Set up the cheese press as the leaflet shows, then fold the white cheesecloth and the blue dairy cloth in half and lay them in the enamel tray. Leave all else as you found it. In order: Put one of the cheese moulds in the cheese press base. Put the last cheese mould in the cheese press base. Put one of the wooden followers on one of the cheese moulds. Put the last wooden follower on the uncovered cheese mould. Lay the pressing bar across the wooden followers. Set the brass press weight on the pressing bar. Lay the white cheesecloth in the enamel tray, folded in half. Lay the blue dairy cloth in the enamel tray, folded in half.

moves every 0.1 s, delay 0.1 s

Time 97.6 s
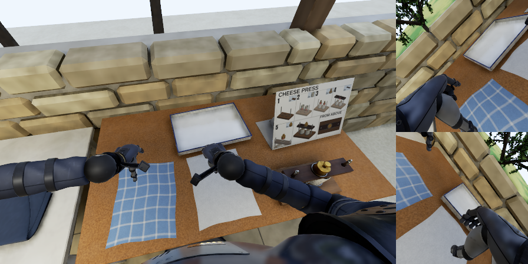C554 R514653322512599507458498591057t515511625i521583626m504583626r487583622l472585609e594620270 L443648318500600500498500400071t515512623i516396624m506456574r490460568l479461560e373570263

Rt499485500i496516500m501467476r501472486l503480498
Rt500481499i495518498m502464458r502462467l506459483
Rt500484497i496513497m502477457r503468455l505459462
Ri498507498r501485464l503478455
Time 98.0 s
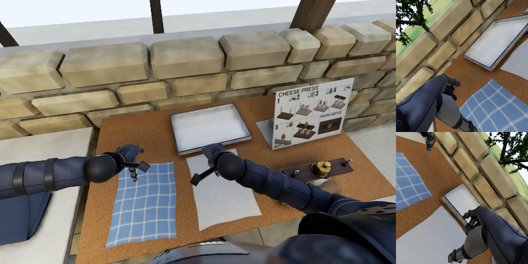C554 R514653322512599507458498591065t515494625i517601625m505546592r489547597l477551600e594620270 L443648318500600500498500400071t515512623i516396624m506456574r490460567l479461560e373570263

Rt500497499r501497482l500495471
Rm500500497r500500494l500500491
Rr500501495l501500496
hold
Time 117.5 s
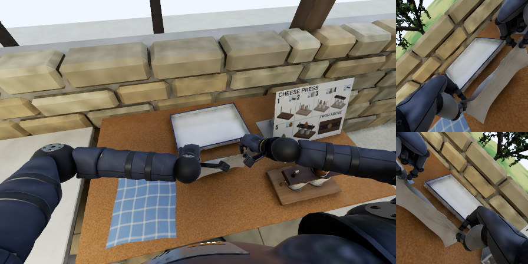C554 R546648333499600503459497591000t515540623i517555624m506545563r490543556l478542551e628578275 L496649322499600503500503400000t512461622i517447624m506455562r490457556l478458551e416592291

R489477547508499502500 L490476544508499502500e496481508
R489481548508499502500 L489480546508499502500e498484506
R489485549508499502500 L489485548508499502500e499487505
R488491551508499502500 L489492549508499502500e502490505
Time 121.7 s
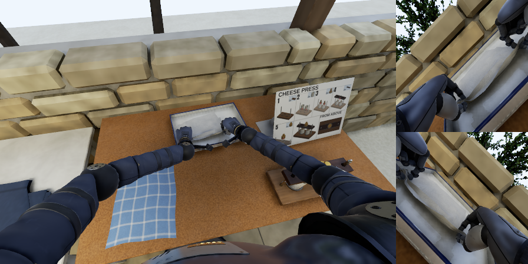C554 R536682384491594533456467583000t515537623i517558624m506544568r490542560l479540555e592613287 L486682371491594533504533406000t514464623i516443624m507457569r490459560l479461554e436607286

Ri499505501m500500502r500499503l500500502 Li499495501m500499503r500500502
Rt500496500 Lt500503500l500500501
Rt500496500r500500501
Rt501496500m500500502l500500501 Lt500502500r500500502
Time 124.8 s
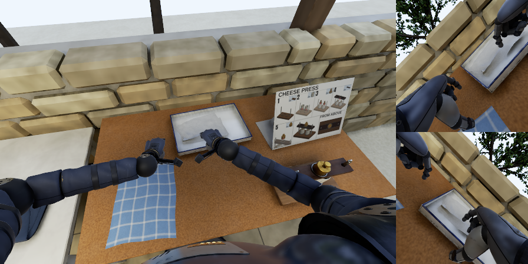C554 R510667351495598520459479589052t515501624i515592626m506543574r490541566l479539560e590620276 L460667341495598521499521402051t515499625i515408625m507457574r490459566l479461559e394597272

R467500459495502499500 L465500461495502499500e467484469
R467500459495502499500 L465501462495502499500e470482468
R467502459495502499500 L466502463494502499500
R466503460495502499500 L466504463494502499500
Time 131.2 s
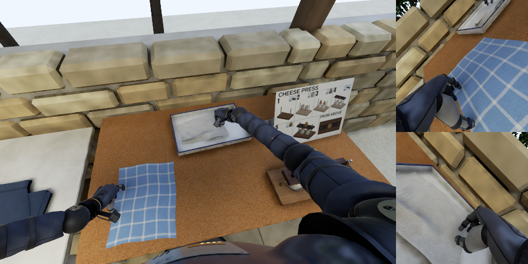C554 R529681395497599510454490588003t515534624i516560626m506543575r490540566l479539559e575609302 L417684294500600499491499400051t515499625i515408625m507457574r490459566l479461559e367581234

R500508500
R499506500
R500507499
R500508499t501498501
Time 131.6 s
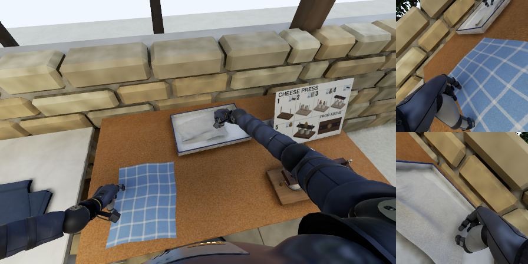C554 R528683396497599510455489588002t514535624i516560626m506543575r490540566l479539559e573609303 L417684294500600500491500400051t515499625i515408625m507457574r490459566l479461559e367581234

hold
Rt502497502
Rt502496502
hold
Rt503495501
R502505499
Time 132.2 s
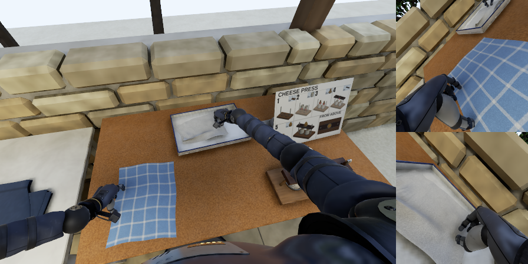C554 R528683396497599511454489588001t514535624i516560626m506543575r490540566l479539559e572609304 L417684294500600500491500400051t515499625i515408625m507457574r490459566l479461559e367581235

R502502499t503495501
R502501498t502494502
R502502496
R503502493
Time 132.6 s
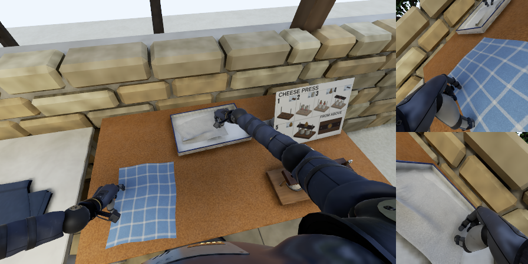C554 R529683395497599510454490588003t516533624i516560626m506543575r490540566l479539559e573609302 L417684294500600499491499400051t515499625i515408625m507457574r490459566l479461559e367581234

R505502491
R506502491t500497500
R507503491 L501500501
R506503491t499498500
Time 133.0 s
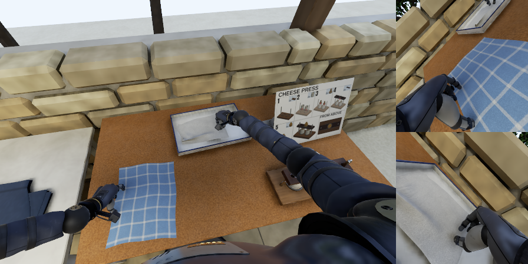C554 R530683393497599510454490588005t517532625i516560626m506543575r490540566l479539559e577610300 L417684294500600500491500400051t515499625i515408625m507457574r490459566l479461559e367581234

R505502491 L500500500
R505502491
R504502493t499497500
R503502496t499497500
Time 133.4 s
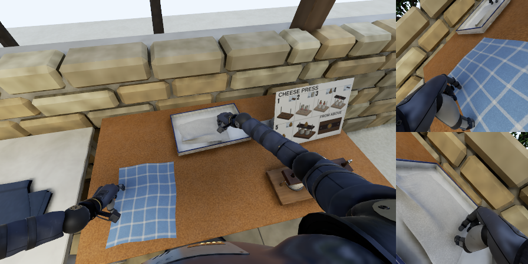C554 R532683389497599510455489588004t516533625i516560626m506543575r490540566l479539559e581611297 L417684294500600500491500400051t515499625i515408625m507457574r490459566l479461559e367581234

R502502498
Rt499498501
hold
R501501499
R501496500t499499500
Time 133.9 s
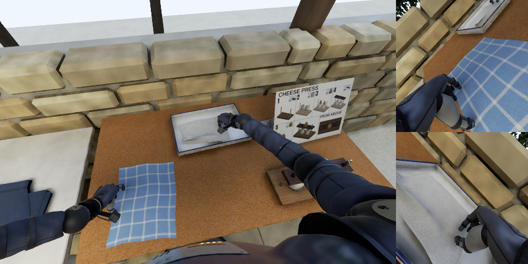C554 R533683388497599510454490588004t515532625i516560626m506543575r490540566l479539559e582611296 L417684294500600500491500400051t515499625i515408625m507457574r490459566l479461559e367581234

R500491501t499495500i500504500
R500489502t499488500i499513500
R500490501t500482500i499520500
R500493501500501500500t501477500i500525500
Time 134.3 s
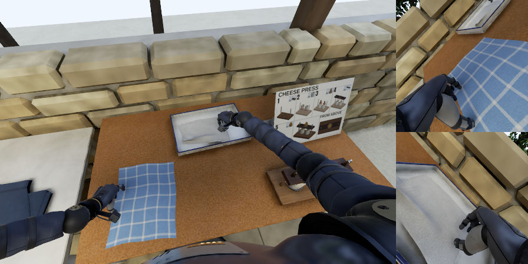C554 R533680388497599510455490588017t514524625i515568626m506543575r490540566l479539559e583611296 L417684294500600499491499400051t515499625i515408625m507457574r490459566l479461559e367581234

R501496502499502500500t501475500i500526500
R501499502498502500500t500477499i500522499
R502499503498502500500
R502500503498503500500i500505499
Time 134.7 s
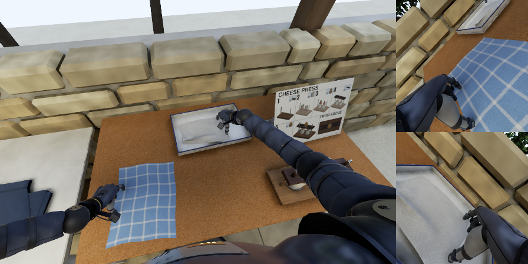C554 R533678389498600509456491590059t515497625i515598626m506543575r490540566l479539559e583610297 L417684294500600500491500400051t515499625i515408625m507457574r490459566l479461559e367581234

R501500503499503500500
R501500503499502499500
R501500503498502499500
R501500503498502500500
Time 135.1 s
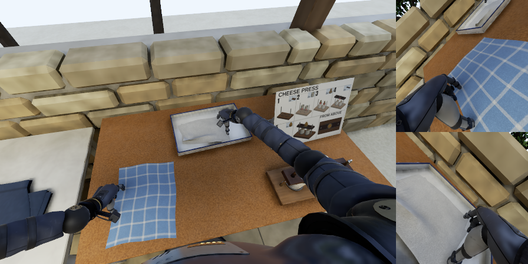C554 R534678391499600506460494592067t514491624i515603625m506543575r490540566l479539559e581610298 L417684294500600500491500400051t515499625i515408625m507457574r490459566l479461559e367581234

R502500503499502500500
R502501503499503499500
R502501502
R501500503499502500500
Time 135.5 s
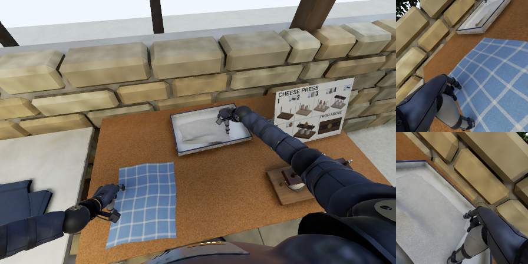C554 R534678392499600504463496593067t514491624i515603625m506543575r490540566l479539559e580610299 L417684294500600499491499400051t515499625i515408625m507457574r490459566l479461559e367581234

R501500503498502500500
R501500503498502500500
R502501503499503500500
R502501503499503499500
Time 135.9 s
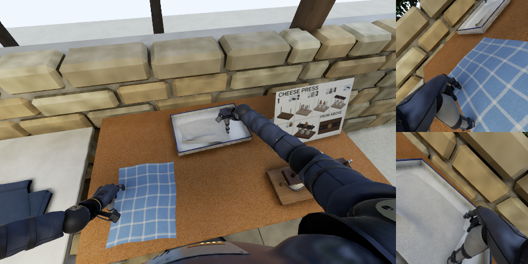C554 R535678393499600502467498594067t514491624i515603625m506543575r490540566l479539559e578609300 L417684294500600499491499400051t515499625i515408625m507457574r490459566l479461559e367581234

R502501502498502499500
R501500502498502500500
R501500503499502500500
R501500503499502500500
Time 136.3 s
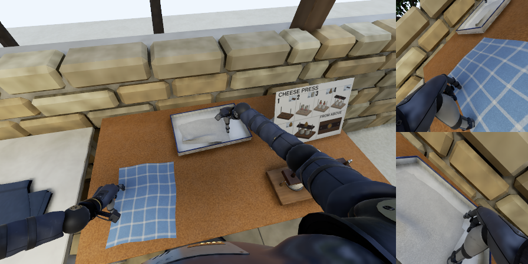C554 R536679394500600499470501595067t514491624i515603625m506543575r490540566l479539559e576608302 L417684294500600500491499400051t515499625i515408625m507457574r490459566l479461559e367581234

R501501502499502500500
hold
R501500500
hold
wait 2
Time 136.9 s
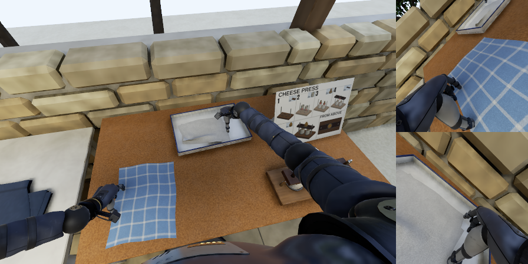C554 R536679395500600498472502596067t514491624i515603625m506543575r490540566l479539559e575608303 L417684294500600500491499400051t515499625i515408625m507457574r490459566l479461559e367581234

R496504502
R493508504501500500500
R493509503
R496509502501500500500
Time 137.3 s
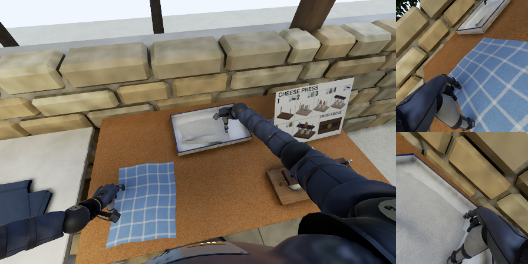C554 R535681396500600499472501596067t514491624i515603625m506543575r490540566l479539559e572608304 L417684294500600500491500400051t515499625i515408625m507457574r490459566l479461559e367581234

R498508501
R500506500
R501503500t501500500
hold
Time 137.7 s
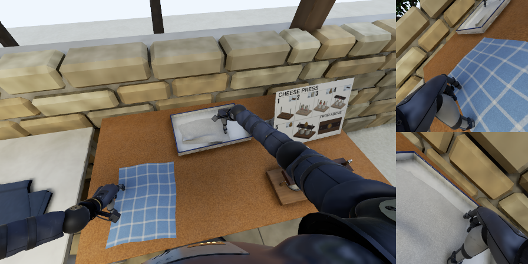C554 R533684396500600499472500596068t514490624i515603625m506543575r490540566l479539559e569608304 L417684294500600500491500400051t515499625i515408625m507457574r490459566l479461559e367581234

hold
Rt501504501i500497501
Rt500511502i500491502m500500499r500500499
Rt501521504i501482504m500500497r500500497l500500497
Rt501527502i501476503l501500497
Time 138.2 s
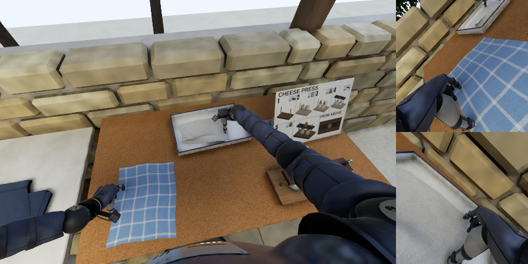C554 R533684397500600500472500596061t515494625i515598626m506543574r490540565l478539559e569608305 L417684294500600500491500400051t515499625i515408625m507457574r490459566l479461559e367581234

Rt501519501i501483502m500500497r500500497
Rt501513500i500489500m500500497r500500497l501501498
Rt501510499i500492499m500500497l500500498
Rt501510499i501492499m500500497r500500497l500500498
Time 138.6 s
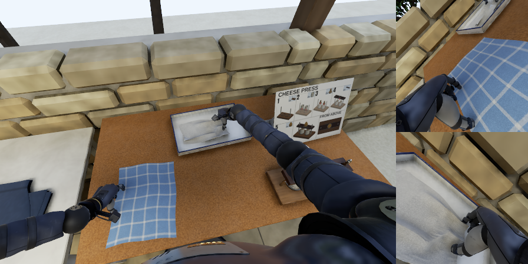C554 R533683397500600500472500596032t515514627i516579628m506543570r490540561l479540556e570608305 L417684294500600500491500400051t515499625i515408625m507457574r490459566l479461559e367581234

Rt501519496i501483495m500500497r500500497l500500498
Rt501521494i501482493
Rt500509497i500494497m500500501r500500501l501500500
Rt499486501i499516502m500499503l500500503
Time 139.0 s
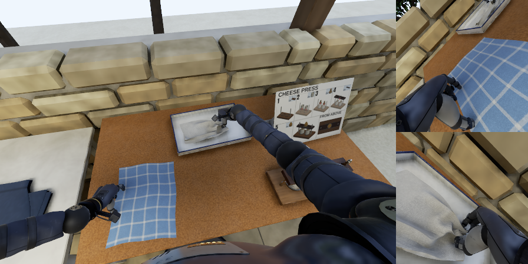C554 R534684397500600499472501596008t516530623i516562624m506543567r491540559l479540553e569608305 L417684294500600500491500400051t515499625i515408625m507457574r490459566l479461559e367581234

Rt499473503i499527503m500500507r499501505l500499503
Rt500472502i499524501
Rt500477500i499517499m500501504r500500504l500500502
Rt501484498i500505499r500500502l500500502
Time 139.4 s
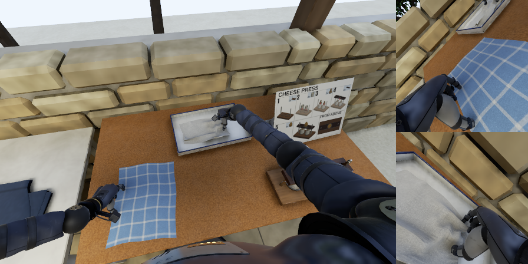C554 R533683397500600500472500596038t515511625i515586626m506543573r490540563l479539556e569608305 L417684294500600500491500400051t515499625i515408625m507457574r490459566l479461559e367581234

Ri500499500r500500502
Rt500498500i500498501l501500502
Rt500513502i500490501m500500499l501500501
Rt500524501i501481500m500500497r500500497l500501498
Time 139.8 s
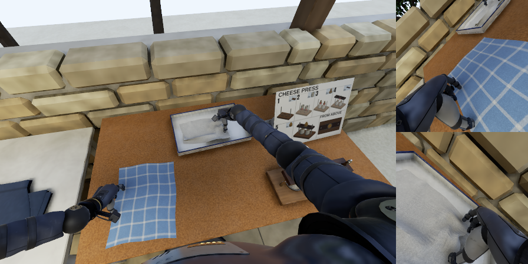C554 R533684397500600500472500596056t515497623i515591625m506544574r490540566l478539559e569608304 L417684294500600500491500400051t515499625i515408625m507457574r490459566l479461559e367581234

Rt501529499i502476498l501500497
Rt502526497i502480497m500500497r500500497l501500497
Rt501518497i501487497m500500497r500500497l501501498
Rt501508499i500495499m500500497l500500498
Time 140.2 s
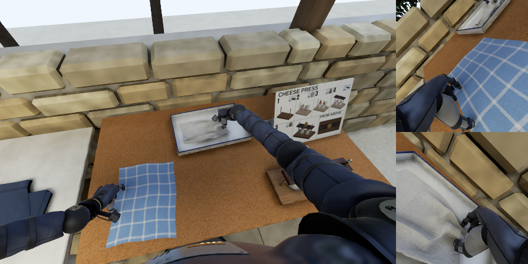C554 R534684397500600499472501596012t516527623i517564624m506544570r490540562l479540556e569608305 L417684294500600500491500400051t515499625i515408625m507457574r490459566l479461559e367581234

Rt500502500i500499500m500500497r500500497l500500498
Rt499499501i499502501m500500497l500500498
R500500500m500500497r500501498
Rt500499501i499500501m500501498l500501499
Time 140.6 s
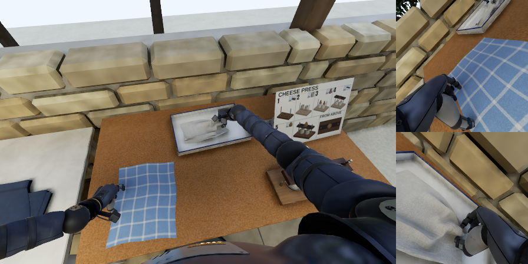C554 R534684397500600500472500596008t515531623i516563624m507544567r490540559l479540553e569608305 L417684294500600500491500400051t515499625i515408625m507457574r490459566l479461559e367581234

Rl500501500
Rt500501500i500498500m500500501r500501500
Rt500502500i500497500
Rt500502500
Rt500499500i500501500m500500502r500500501l501499501
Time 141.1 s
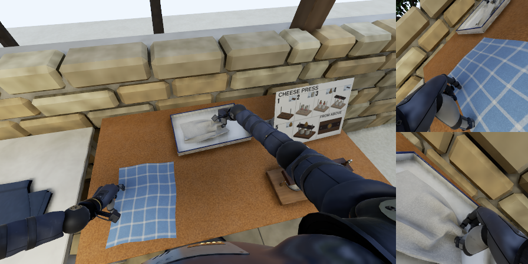C554 R533684397500600500472500596008t515530623i516563625m507544566r490542559l478541553e569608304 L417684294500600500491500400051t515499625i515408625m507457574r490459566l479461559e367581234

Rt499487501i499513501m500501503r500500502l501498503
Rt499476501i499524501m500500504r500497504l500499503
Rt500475501i500525501m500500504r500497504
Rt501479499i501520499m500499505r500498503l500500502
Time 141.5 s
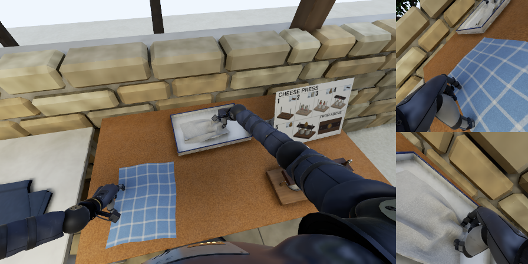C554 R533683397500600500472500596025t514520624i515574626m507544569r490541561l479539555e570608304 L417684294500600500491500400051t515499625i515408625m507457574r490459566l479461559e367581234

Rt501486499i501513498r500500502
Ri500508499l500500502
Rr500501501l500500502
Ri499498501r500501501
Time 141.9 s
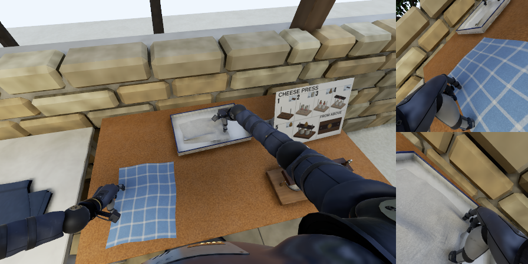C554 R534684397500600499472501596056t515498624i516595625m507543574r490539565l479539558e570608304 L417684294500600499491499400051t515499625i515408625m507457574r490459566l479461559e367581234

Rt500504501i500494501
Rt500515501i500484501m500500498r500501499l501500499
Rt501525500i501477500m500500497r500500497l501500497
Rt501526499i501477499m500500497
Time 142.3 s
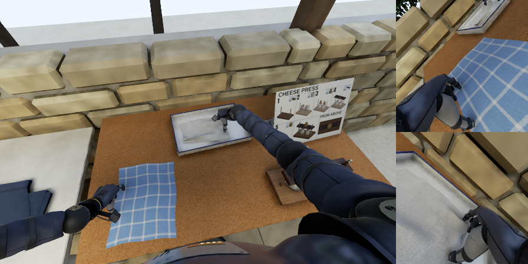C554 R533684397500600499472501596050t515501624i515589626m507543573r490540565l479539559e569608304 L417684294500600500491500400051t515499625i515408625m507457574r490459566l479461559e367581234

Rt501522497i501482497m500500497r500500497l500500497
Rt501514497i501489497m500500497r500500497
Rt500507499i500495499m500500497l500500498
Rt500501500i500499500m500500497r499500497l500501498
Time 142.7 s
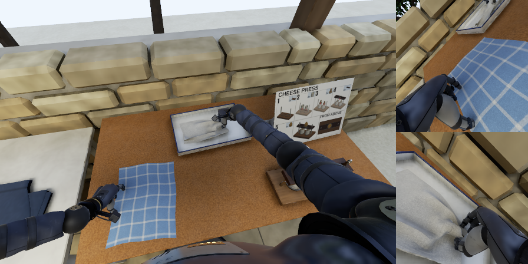C554 R534684397500600499472501596010t516529622i516564623m507543569r491540561l479540555e569608304 L417684294500600500491500400051t515499625i515408625m507457574r490459566l479461559e367581234

Rt499499501i499501501m500500497l500501498
Rm500501498r500501499
Rt499499501i499501501m500501500r500502500
Rm500500502r500501501l500500501
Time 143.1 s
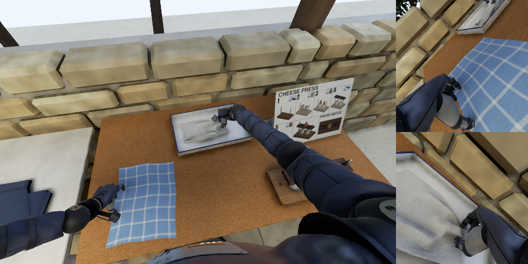C554 R533684397500600499472500596010t516529623i516565624m507544566r490540559l478541553e569608304 L417684294500600500491500400051t515499625i515408625m507457574r490459566l479461559e367581234

Rm500500503r500500502l500500502
R501500499m500500503r500500503l501499503
R501499499m499500503r500500503
R501498500l501499502
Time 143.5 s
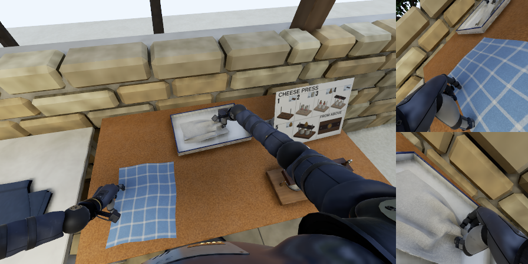C554 R534683396500600499472501596011t515529624i515566625m507544569r490541561l479540555e570608304 L417684294500600500491500400051t515499625i515408625m507457574r490459566l479461559e367581234

R501495500m500500502r500500502
R500492500t500499500m500500502l500500501
R500490500502500501500l500500501
R500488500506500502500
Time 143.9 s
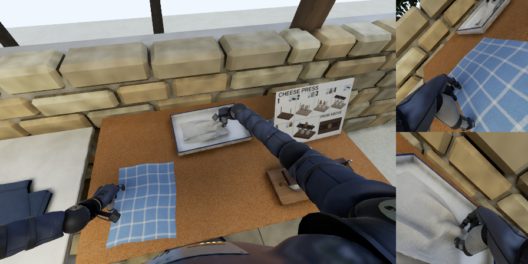C554 R534682396500600499472501596011t515529624i515566625m506544571r490541563l479539557e571608304 L417684294500600499491499400051t515499625i515408625m507457574r490459566l479461559e367581234

R501489500510500503500m500500501
R501491501513500504500
R501492501515500504500t500494501i500506501m500500502r500500502l500500502
R501495500516500504500t500486501i500514501m500500502
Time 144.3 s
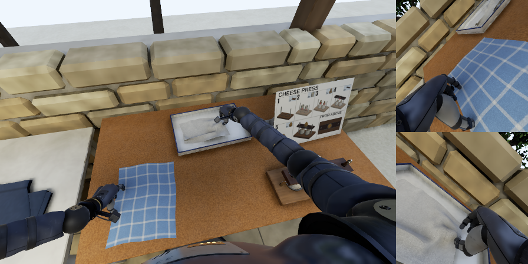C554 R534677397496599513473486595012t515528624i515566625m506543572r490541564l479539558e577611298 L417684294500600499491499400051t515499625i515408625m507457574r490459566l479461559e367581234

R501497500513500504500t500478500i500522500m500500502
R500499500508500503500t500481500i500518500r500499501
R500500500504500501500
hold
